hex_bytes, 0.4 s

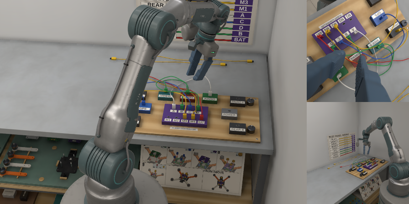R 113 1040 1374, -30 95 -12, -52 -6 85, 27. Base. Camera 1964, -2 65 76, 100 3 0

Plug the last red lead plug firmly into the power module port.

8D4C7499E607A98B92AB2800800800
